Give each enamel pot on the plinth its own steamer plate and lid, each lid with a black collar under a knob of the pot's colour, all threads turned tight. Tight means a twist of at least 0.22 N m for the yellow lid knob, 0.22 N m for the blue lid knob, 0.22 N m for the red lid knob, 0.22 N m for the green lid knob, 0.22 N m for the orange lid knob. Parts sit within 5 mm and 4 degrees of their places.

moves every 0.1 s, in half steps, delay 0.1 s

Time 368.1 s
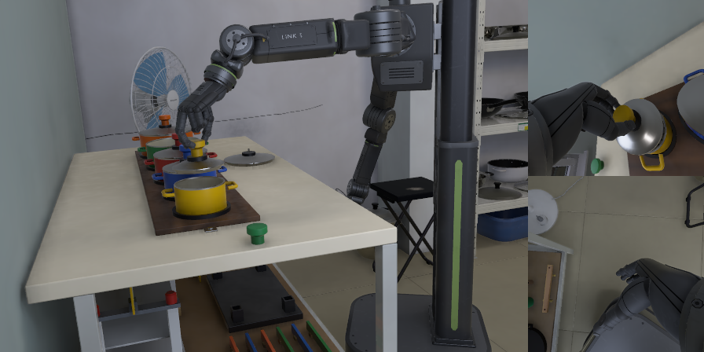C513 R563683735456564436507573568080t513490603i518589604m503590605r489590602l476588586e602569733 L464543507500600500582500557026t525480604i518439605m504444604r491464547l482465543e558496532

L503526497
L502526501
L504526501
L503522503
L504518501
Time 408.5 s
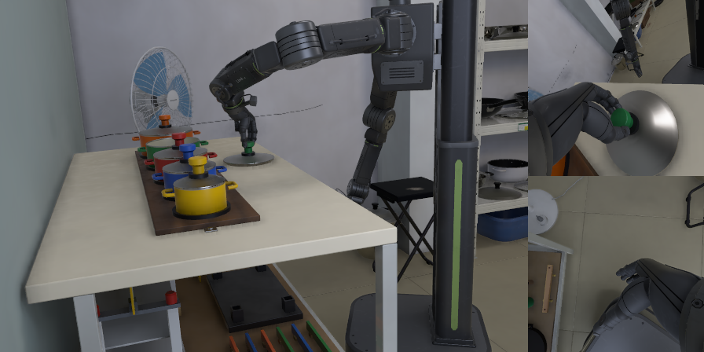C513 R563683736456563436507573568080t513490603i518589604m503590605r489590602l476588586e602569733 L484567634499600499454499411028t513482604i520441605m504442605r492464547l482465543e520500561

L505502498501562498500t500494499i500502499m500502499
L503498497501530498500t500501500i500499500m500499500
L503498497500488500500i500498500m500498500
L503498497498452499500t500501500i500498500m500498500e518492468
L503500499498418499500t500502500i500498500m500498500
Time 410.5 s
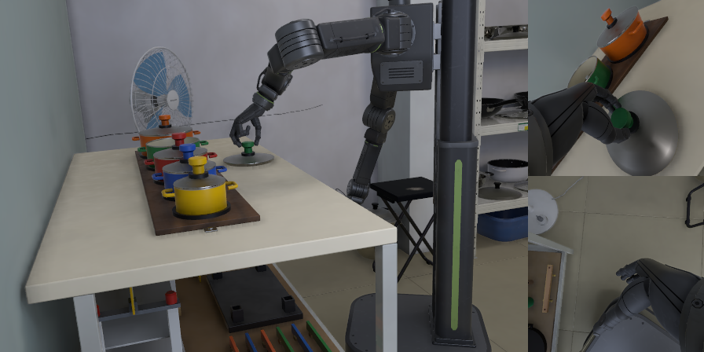C513 R563683736456563436507573568080t513490603i518589604m503590605r489590602l476588586e602568733 L484567634501600501600499504034t513484604i520438605m505438605r492466555l483467550e520500561

Lt500499500i500505500m500505500
Lt501495499i500502499m500502499
Lt502485497i499505499m500505498r500500498l500500498
Lt503475493i499509498m500508497
L503498499t503475492i499511497m500510496r500500498
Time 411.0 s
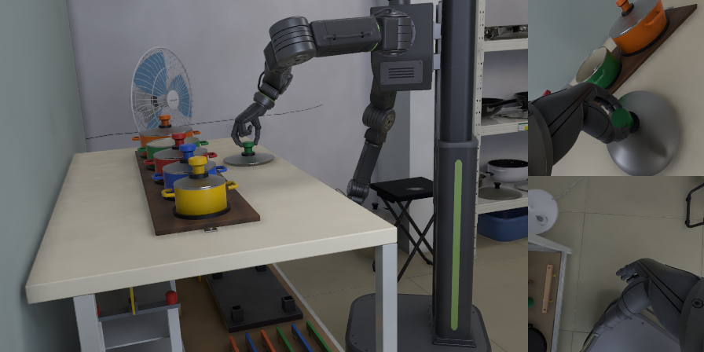C513 R563683736456563436507573568080t513490603i518589604m503590605r489590602l476588586e602568733 L484567633500600500598500518029t513482604i520440605m505440605r492466554l482467549e517498566

Lt502475492i499514497m500512496r500500498l501500498
Lm500513496r500500498
L500500500499518502500r500500498l501500498e505488491
L500502500499544502500r500500498l500500498
L500504500500574500500t502477493i498512497m499511496r500500498l500500498e531482454
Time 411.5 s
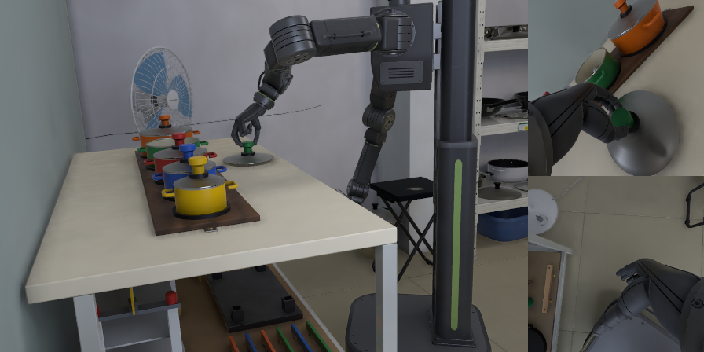C513 R563683736456563436507573568080t513490603i518589604m503590605r489590602l476588586e602568733 L484566633500600500599500513028t513481604i521440605m506441605r492466551l483467546e517497566

L500504500500598500500t502478494i498511497r500500498l500500498
L502506501500612500500t502479494m499510497r500500498
L502506501500618500500t502480494l500499499
L502508501501616498500r499499499e528486468
L504510501503610499500t502478493i498512497l500499499e513482488
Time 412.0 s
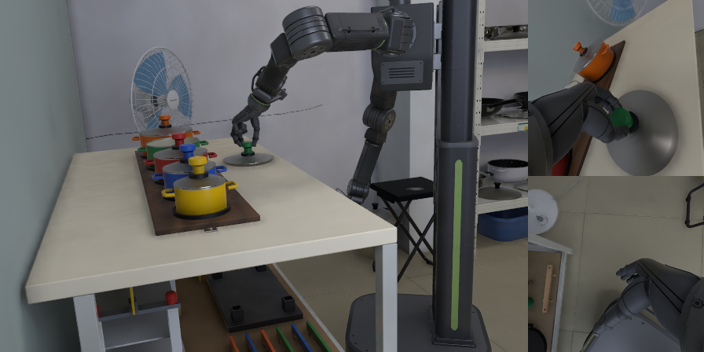C513 R563683736456563436507573568080t513490603i518589604m503590605r489590602l476588586e602568733 L484567634500600498583499444028t513481604i520440605m504441605r492466549l482467544e524494556

L504510501503602499500t502476492i498513496m501511496r500499499e499486502
L502510501502596501500t503475492i498513497m501512496r500499499l500499499e496512505
L501510503502594501500e494538506
L504510501503600499500m500511497r500499499
L506510502503608499500
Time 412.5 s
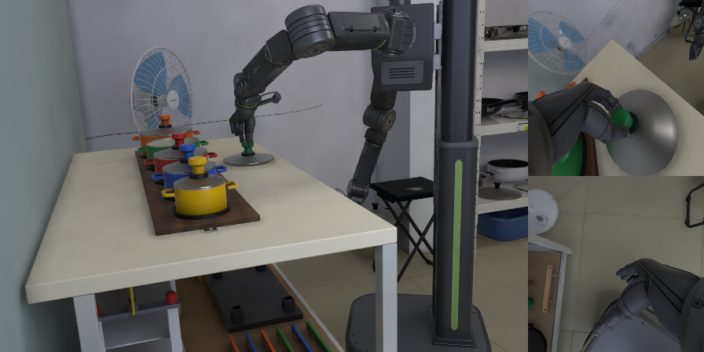C513 R563683736456563436507573568080t513490603i518589604m503590605r489590602l476588586e602568733 L484567634499600498525498403028t513482604i520441605m505441604r492465547l482465543e525493554

L506508502503618497500
L508506501503622497500e457532563
L508506501501616496500e454516571
L508504501501602496500t500476493i499512497m500510497e457506570
L507500498501576498500t499488498i500506499m500504499e468502556
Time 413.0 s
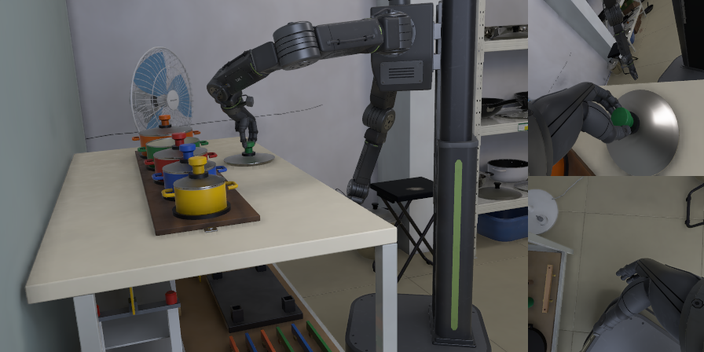C513 R563683736456563436507573568080t513490603i518589604m503590605r489590602l476588586e602569733 L484567634499600499447499415028t516482604i519440605m505442604r492464547l482465543e519500563

L505498498501548498500t498500500i500501500m500499500
L503496497500510500500t497501500i500499500m500498500
L501498496500470500500t497502500i500499500m500497500
L501498496500432500500t498502500i500498500m500497500
L503498499500406500500t499503500i500497500m500496500e539486437
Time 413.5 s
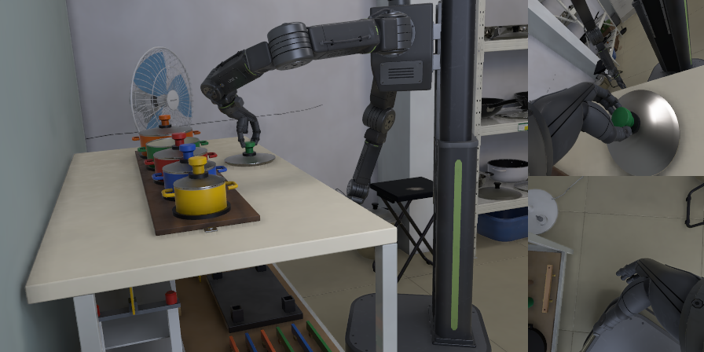C513 R563683736456563436507573568080t513490603i518589604m503590605r489590602l476588586e602569733 L484567634499600500435499424033t515484604i520438605m504440605r492464547l482465543e515500568

L502498501500388500500t499506500i500493500m501493501r500502502l500502502
L502498501502380501500t498505500i500495500r500502505l500501504
L501496503502382501500r500501504e537464454
L502496501504388501500m500498500r500500503l500500502
L503496503504394501500r500500502l500500501e521480476
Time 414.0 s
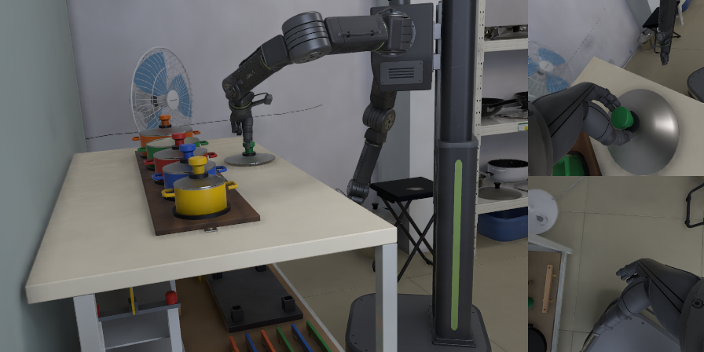C513 R563683736456563436507573568080t513490603i518589604m503590605r489590602l476588586e602568733 L484567633499600498510498401045t513490605i520432605m505432606r492466551l482466546e524496556

L505496504504394499500l500500501e521512478
L503496503504392501500r500500502l500500501
L497496501503384503500l500500501
L494494500502380505500r500500503l501501503
L494494500502376505500e467524539
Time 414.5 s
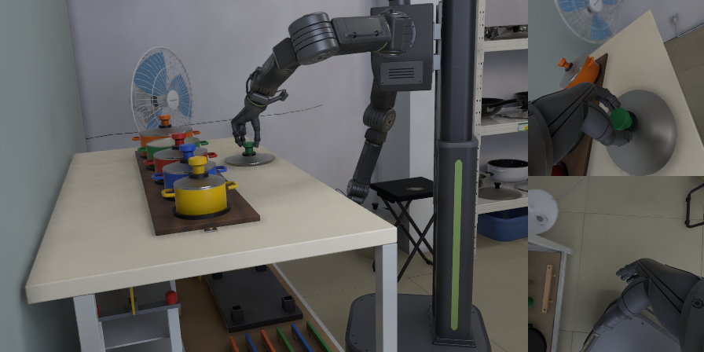C513 R563683736456564436507573568080t513490603i518589604m503590605r489590602l476588586e603568734 L485567633502600498577498436046t513490604i520432605m505431605r492466554l482467548e527497552

L496496499502378505500l500500501e454514558
L500496500501388504500l500500501e448502569
L503498499499406502500e449484573
L503498499497438501500
L501498498497468501500
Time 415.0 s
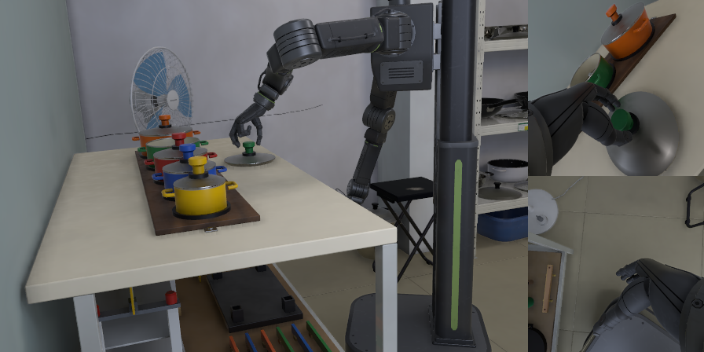C513 R563683736456563436507573568080t513490603i518589604m503590605r489590602l476588586e602568733 L484566633500600501600500509046t513490604i520432605m505431605r492466556l482467550e519499562

hold
Le495492509
hold
hold
hold
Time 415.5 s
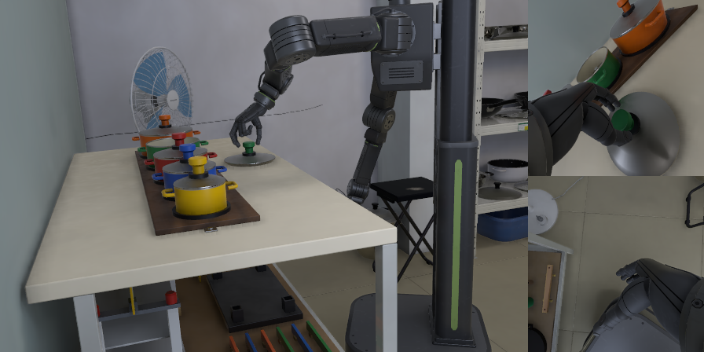C513 R563683736456563436507573568080t513490603i518589604m503590605r489590602l476588586e602568733 L484566633500600500598500518046t513490604i520432605m505431605r492466556l482467550e517497566

hold
L504496499500498500500t500494500i500505500m500506500
L507496498500496500500t500489500i500511500m500511500e496490505
L506496500500496500500t500488500i500512500m500512500e495488507
Lt500497500i500503500m500502500
L503498499t500494499i500501499m500501499r500500499l500500499
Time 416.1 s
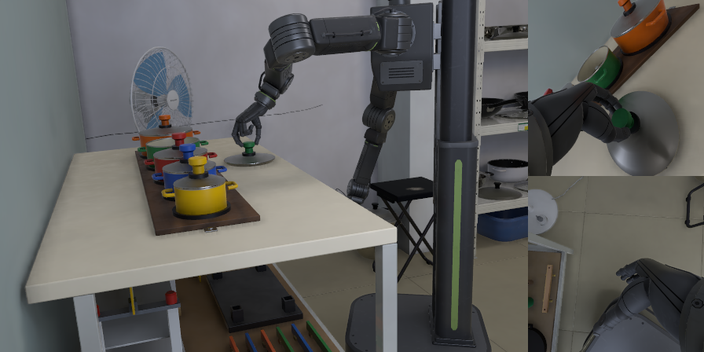C513 R563683736456563436507573568080t513490603i518589604m503590605r489590602l476588586e602568733 L485566633500600500598500519030t513483605i520440606m505440606r492466556l482467550e516496567

Lt501484496i499506498m500505497r500500497l500500498
L503500499500502500500t502476493i499511497m500510496l501500498
L502502501500504500500t502478493l501500498e499490504
L502506501500506500500t502476492i498515496m500514495r500500498l501499498e498488506
L502510501500506500500r500500498e498488506
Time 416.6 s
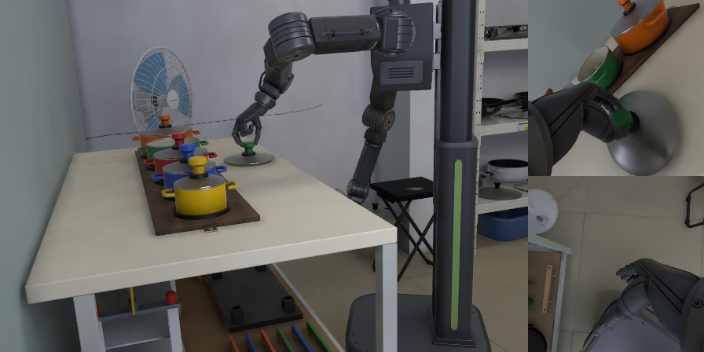C513 R563683736456563436507573568080t513490603i518589604m503590605r489590602l476588586e602568733 L485566633500600500598500519028t513480604i520440605m505440605r492466553l483467548e516495567

L500514500500514500500m500513496r500500498l500500498e501494498
L501518498500524500500r500500498l500500498e506498489
L501516498501544498500e517508470
L500516500501562498500r500500498l500500498
L500516500501574498500
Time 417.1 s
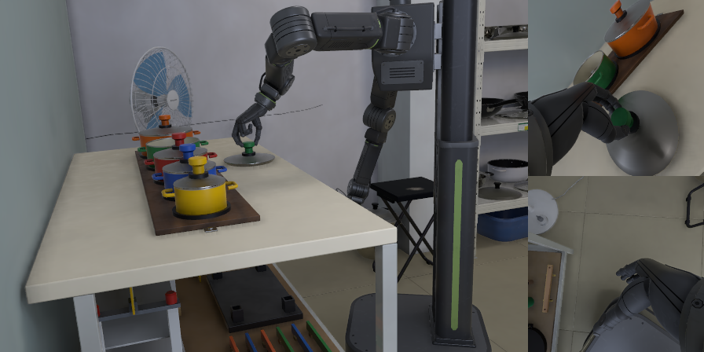C513 R563683736456563436507573568080t513490603i518589604m503590605r489590602l476588586e602568733 L484567633499600500600501506027t515481604i519440605m505441604r492466550l482467545e517493565

L502516501500580500500
L504516501500582500500t498475492i500513497r499499498l500499499
L504514501500578500500e529504466
L504514501500556500500e519506477
L504514499500532500500
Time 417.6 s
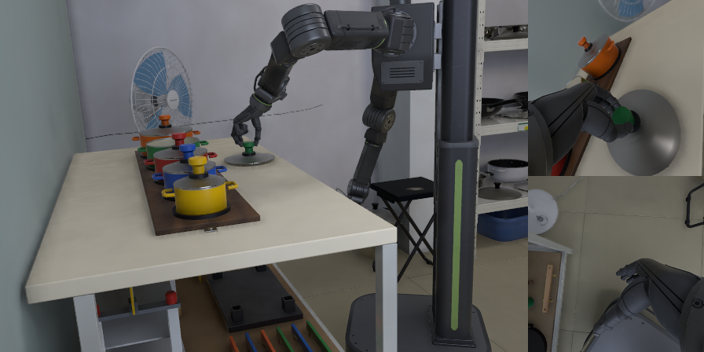C513 R563683736456563436507573568080t513490603i518589604m503590605r489590602l476588586e602569732 L484567633500600500589500454026t522480604i519440605m505443604r491466548l482466544e524492556

hold
Lt492476493i499514497r500499499l500499499
hold
hold
L503502499498490499500
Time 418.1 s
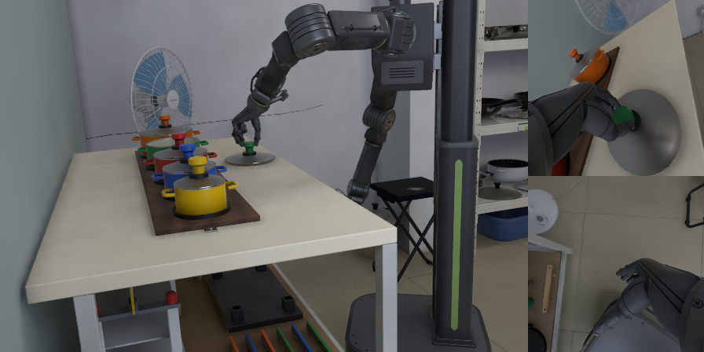C513 R563683736456563436507573568080t513490603i518589604m503590605r489590602l476588586e602569733 L484567633499600501582501443025t524480603i519439605m505444604r491465547l482465543e525493554

L503486499498478499500
L500466500
L496444499
L485418495500500500500t500476492m500512495r500499500
L471398492500506500500
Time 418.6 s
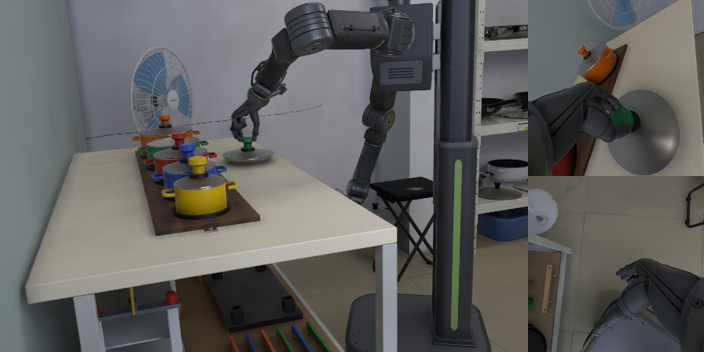C513 R563683736456563436507573568080t513490603i518589604m503590605r489590602l476588586e602569733 L484561633500600500587500451027t517481604i520440605m505442605r491465547l482465543e525492554

L449392488500510500500t503475492
L431400484500510500500e505458504
L410424479500510500500t503475491e495466513
L392448475500510500500e483476524
L381466471500510500500e474490533
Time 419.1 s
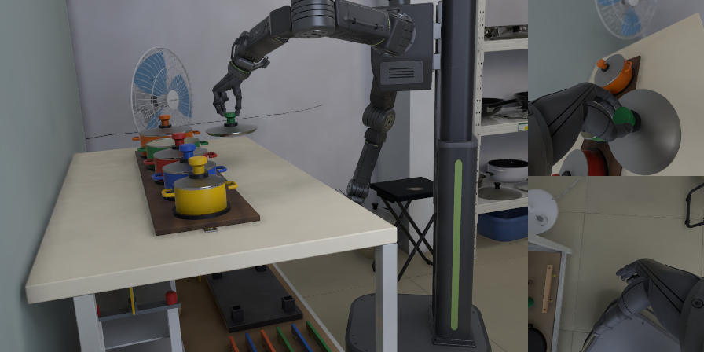C513 R563683736456563436507573568080t513490603i518589604m503590605r489590602l476588586e602568733 L470542630501600500584499445027t521481604i520440606m505443605r492464547l482465542e528483553

L375476469501510503500e466498541
L375480469501510503500
L377482470501510503500
L387486471499510502500
L400492476499508502500
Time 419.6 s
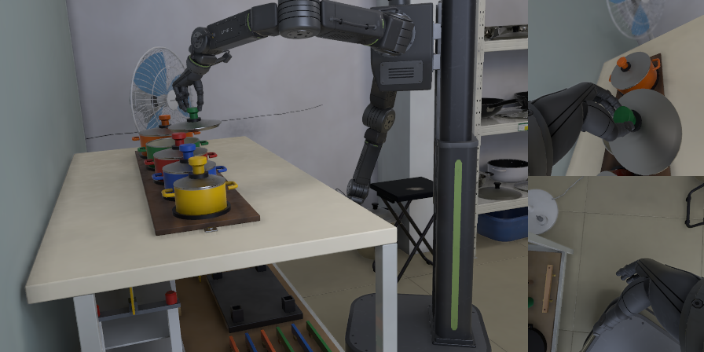C513 R563683736456564436507573568080t513490603i518589604m503590605r489590602l476588586e602568733 L442537623501600500579499439026t523480604i520439606m505443605r492464547l482465542e519484564

L426504482499506502500
L453516488t500476492
L479520493
L493514495
L501508498499500502500
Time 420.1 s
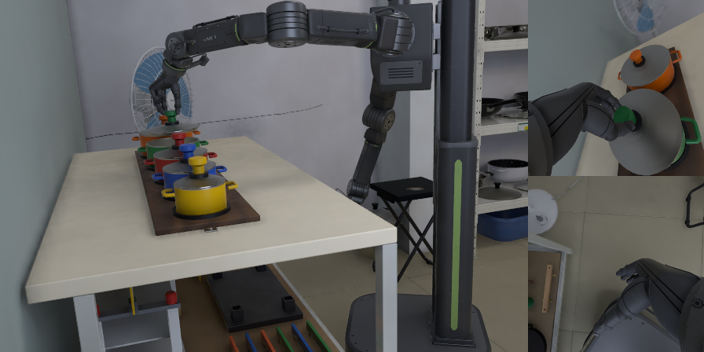C513 R563683736456564436507573568080t513490603i518589604m503590605r489590602l476588586e602568733 L431539621501600500577499436026t525480604i520439606m505444605r492464547l482465542e514488571

hold
hold
hold
hold
L500504500
L498512499
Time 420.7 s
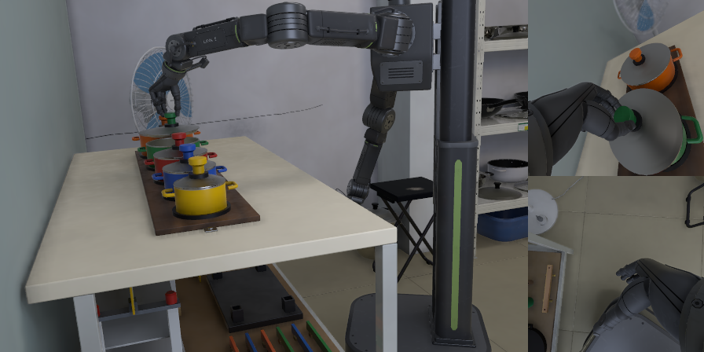C513 R563683736456563436507573568080t513490603i518589604m503590605r489590602l476588586e602568733 L431540620500600500577500436026t525480604i520439606m505444605r492464547l482465542e514489571

L498520499
L500524500
L503524499
L503524499
L503520499e498506506
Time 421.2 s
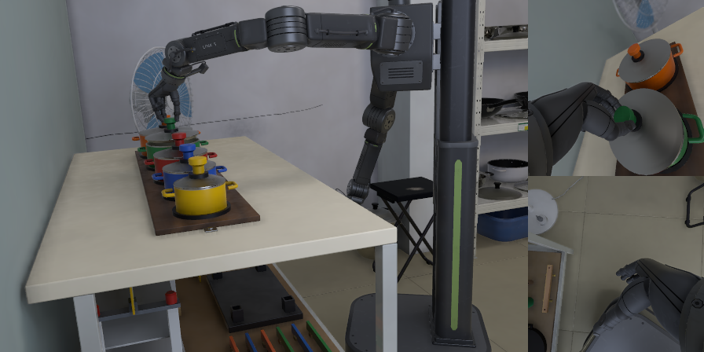C513 R563683736456563436507573568080t513490603i518589604m503590605r489590602l476588586e602568733 L430544620500600500577500436026t525480604i520439606m505444605r492464547l482465542e514491572

L502516501
L504510501
hold
hold
L503500499
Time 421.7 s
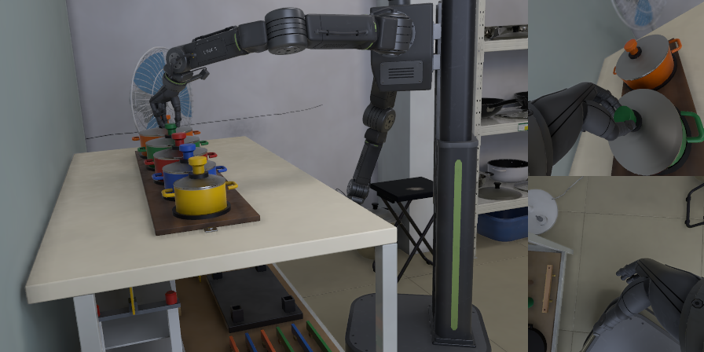C513 R563683736456563436507573568080t513490603i518589604m503590605r489590602l476588586e602568733 L431548620500600500577500436026t526480604i520439606m505444604r492464547l482465542e513492572

Lt496476493
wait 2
L503502499500502500500t497482495i499511497m500507497
L503502499500506500500t499494499i499504499m500503499
L503500499t500501500i500499500m500499500
Li500499500m500499500
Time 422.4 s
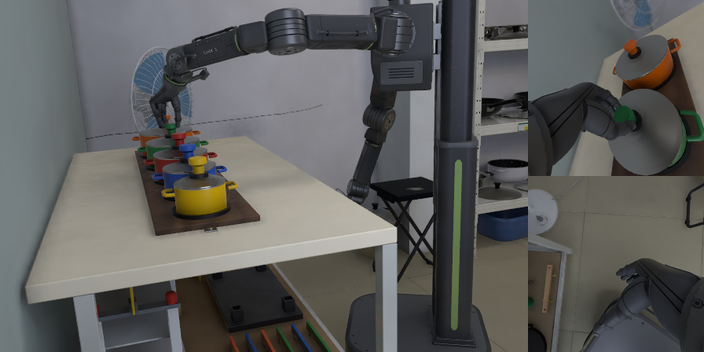C513 R563683736456563436507573568080t513490603i518589604m503590605r489590602l476588586e602568733 L431548620500600500576500435027t526480604i519439605m505444604r492464547l482465542e513492572

L503496499t499502500i500498500m500498500
L503492499t499502500i500498500m500497500
L506472500t497506500i500495500m500493500r500501501l500501501
L515452499t494504500i500497500m500495500
L541432497500498500500t492508501i500493500m500491501r500502505l501502504
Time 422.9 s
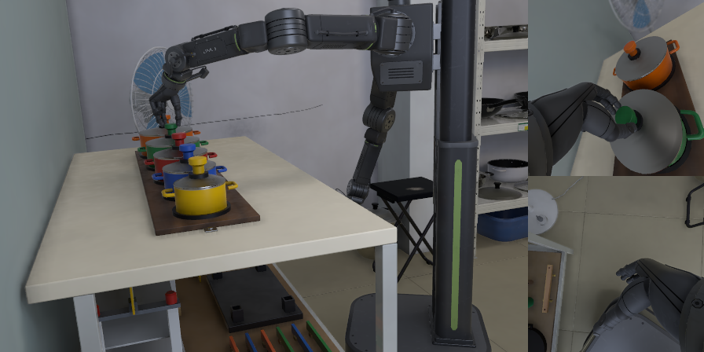C513 R563683736456563436507573568080t513490603i518589604m503590605r489590602l476588586e602568733 L431546620500600500575500434036t525485604i520434606m505438605r492464547l482465543e514492572

L568424494500496500500t491511501i500489500m500488501r500501504l500501503e539450444
L586426490t493515500i500485499m500484500
L589434489501496498500i500491500m500488500r500500502l500500501
L577450493t497506500l501500501
L559462495t498502500r500500502
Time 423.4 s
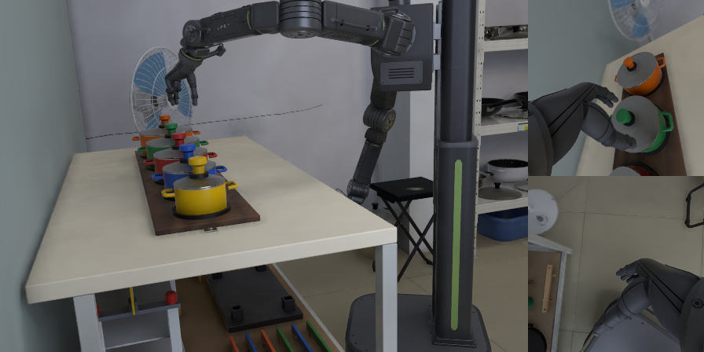C513 R563683736456563436507573568080t513490603i518589604m503590605r489590602l476588586e603568734 L445532619499600500577500436068t514501605i520419605m505420605r492466552l482467546e521483561

L537476498l500500501
L520482498r500500502l500500501
Ll500500501
Lr500500502l500500501
Ll500500501
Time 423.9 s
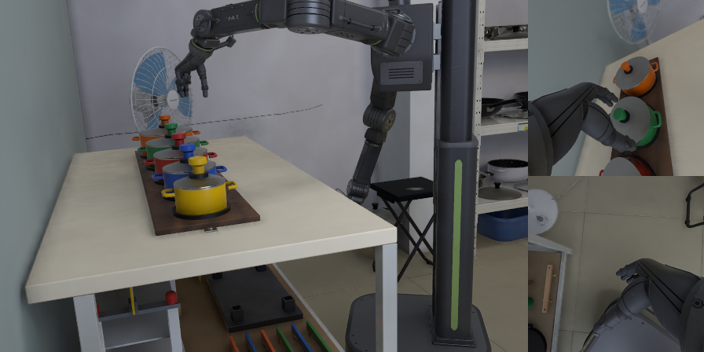C513 R563683736456563436507573568080t513490603i518589604m503590605r489590602l476588586e603568734 L450527618500600500577500437070t513502605i520419606m505419605r492466554l482467548e526481556

Ll500500501
hold
Ll501500501
hold
hold
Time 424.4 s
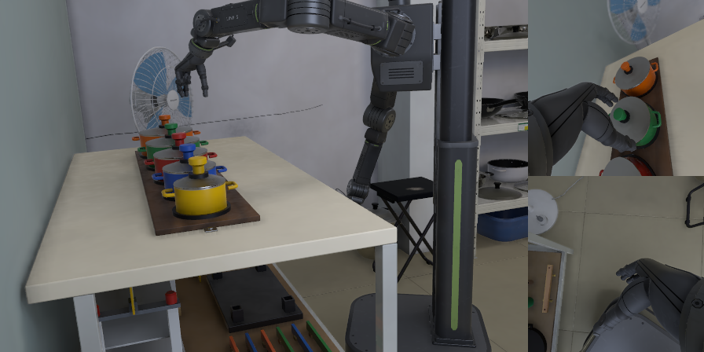C513 R563683736456563436507573568080t513490603i518589604m503590605r489590602l476588586e603568734 L450527618501600500577500436070t513502605i520419606m505419605r492466555l482467549e526481556

hold
hold
hold
hold
hold
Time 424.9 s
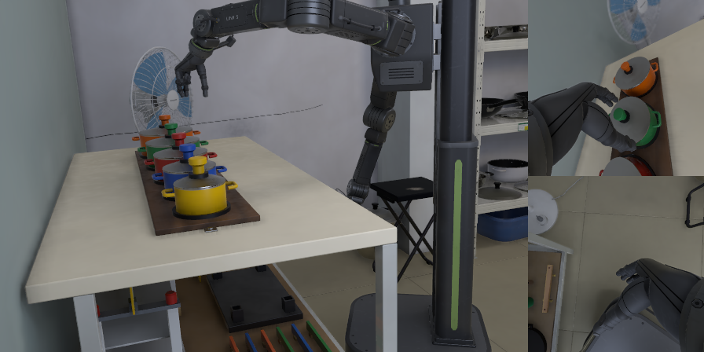C513 R563683736456563436507573568080t513490603i518589604m503590605r489590602l476588586e603568734 L450527618501600500577500436070t513502605i520419606m505419605r492466556l482467550e526481556

done
